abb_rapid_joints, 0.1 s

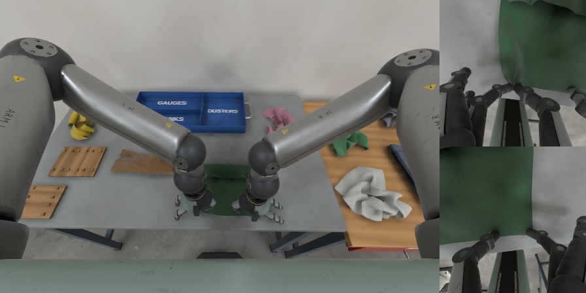R joints 94 20 -125 129 -60 -18 -71, 317 -101 18, 0 1 -100, -11 -99 -1, 46, tips 0 -32 145, 23 102 129, 0 31 146, -23 102 129. L joints 96 15 -122 128 -61 -14 -68, 322 64 36, -1 -2 -100, 8 -100 2, 0, tips 0 11 144, 23 -78 145, 0 -6 143, -23 -77 145. Torso joints 810. Base. Head 0 54. Camera 128 0 666, 58 0 -81, 0 -100 0
T_ROB_R: MoveAbsJ [93.6,20.4,-125.3,129.4,-60.0,-18.2,-70.7], vmax, fine, tool0;
T_ROB_R: g_MoveTo 45.7;
T_ROB_R: Set_thumb [0.0,-32.4,145.0];
T_ROB_R: Set_index [23.0,102.3,129.3];
T_ROB_R: Set_middle [0.0,31.1,146.1];
T_ROB_R: Set_ring [-23.0,102.5,129.4];
T_ROB_L: MoveAbsJ [95.6,15.1,-121.8,127.6,-61.0,-13.6,-67.9], vmax, fine, tool0;
T_ROB_L: g_MoveTo 0.0;
T_ROB_L: Set_thumb [0.0,10.5,143.6];
T_ROB_L: Set_index [23.0,-77.8,144.8];
T_ROB_L: Set_middle [0.0,-6.3,143.4];
T_ROB_L: Set_ring [-23.0,-77.3,145.2];
Set_torso [809.5];
Set_base [0.0,0.0,0.0];
Set_head [0.0,54.4];

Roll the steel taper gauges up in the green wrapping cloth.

T_ROB_R: MoveAbsJ [93.2,20.4,-125.5,129.0,-59.7,-18.6,-71.1], vmax, fine, tool0;
T_ROB_R: g_MoveTo 45.9;
T_ROB_R: Set_thumb [0.0,-32.6,145.0];
T_ROB_R: Set_index [23.0,102.6,129.0];
T_ROB_R: Set_middle [0.0,31.1,146.6];
T_ROB_R: Set_ring [-23.0,102.1,129.5];
T_ROB_L: MoveAbsJ [95.6,15.2,-121.8,127.5,-61.0,-13.5,-68.0], vmax, fine, tool0;
T_ROB_L: Set_thumb [0.0,-0.8,138.2];
T_ROB_L: Set_index [23.0,-77.6,144.9];
T_ROB_L: Set_middle [0.0,8.8,136.3];
T_ROB_L: Set_ring [-23.0,-77.7,145.5];
Set_base [0.0,-0.1,0.0];
Set_head [-0.2,54.4];
